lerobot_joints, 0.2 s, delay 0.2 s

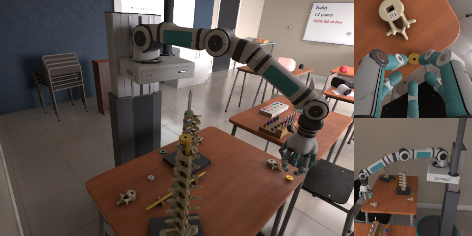R joints -22 81 39 0 60 22, 733 272 67, -1 0 -100, 100 1 -1, 40, tips 0 -28 147, 27 -8 147, 16 23 146, -17 23 146, -26 -9 147. Torso joints 764. Base. Camera 980 -492 574, -72 54 -44, 58 81 5
{"j1.pos": -21.9, "j2.pos": 80.7, "j3.pos": 39.3, "j4.pos": 0.1, "j5.pos": 60.2, "j6.pos": 21.5, "grip.pos": 25, "thumb_x.pos": 0.0, "thumb_y.pos": -27.9, "thumb_z.pos": 146.8, "index_x.pos": 26.6, "index_y.pos": -8.4, "index_z.pos": 146.8, "middle_x.pos": 16.3, "middle_y.pos": 22.9, "middle_z.pos": 146.1, "ring_x.pos": -16.5, "ring_y.pos": 22.9, "ring_z.pos": 146.2, "little_x.pos": -26.4, "little_y.pos": -8.7, "little_z.pos": 146.7, "t1.pos": 764.2, "forward.pos": 0.0, "left.pos": 0.0, "turn_left.pos": 0.0}

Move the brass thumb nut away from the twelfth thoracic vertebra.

{"j1.pos": -21.9, "j2.pos": 83.1, "j3.pos": 36.8, "j4.pos": 0.1, "j5.pos": 60.1, "j6.pos": 21.7, "grip.pos": 25, "thumb_x.pos": 0.0, "thumb_y.pos": -28.1, "thumb_z.pos": 146.0, "index_x.pos": 26.1, "index_y.pos": -8.5, "index_z.pos": 146.9, "middle_x.pos": 16.4, "middle_y.pos": 23.0, "middle_z.pos": 146.1, "ring_x.pos": -16.6, "ring_y.pos": 23.0, "ring_z.pos": 146.1, "little_x.pos": -26.7, "little_y.pos": -9.0, "little_z.pos": 146.1, "t1.pos": 764.2, "forward.pos": -0.1, "left.pos": 0.0, "turn_left.pos": 0.0}
